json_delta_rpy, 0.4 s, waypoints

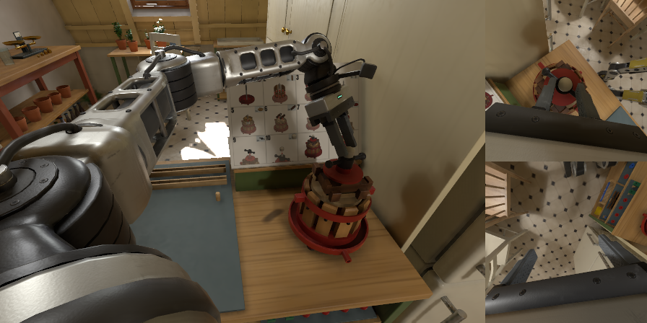R 369 -283 429, 0 0 -100, 0 100 0, 110. L 536 261 269, 8 -57 -82, -99 -15 0, 36. Base. Head 52 37. Camera 94 68 545, 50 63 -60, 78 -62 0

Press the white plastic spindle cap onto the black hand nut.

{"right": {"position": {"x": -0.3, "y": 0.0, "z": 0.0}}, "left": {"position": {"x": -23.5, "y": 22.3, "z": 49.3}, "rotation": {"roll": 4.9, "pitch": 0.7, "yaw": 0.1}}, "base": {"forward": -0.1, "left": -0.1, "turn_left": 0.0}}
